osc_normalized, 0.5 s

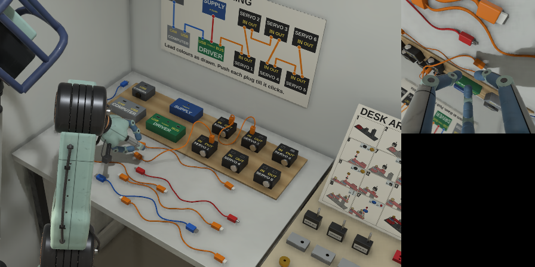R 399 135 64, 61 -26 -75, 21 96 -16, 27, tips 0 -22 147, 19 11 146, -18 10 146. Base. Camera -564 -673 1152, 66 40 -64, 56 -83 5

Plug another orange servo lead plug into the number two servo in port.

[0.017, 0.014, -0.010, 0.027, 0.433, -0.044, 0.61, 0.000, 0.000, 0.000, 0.000, 0.000, 0.000, 0.000, 0.000, 0.000, 0.000, 0.000, 0.000]
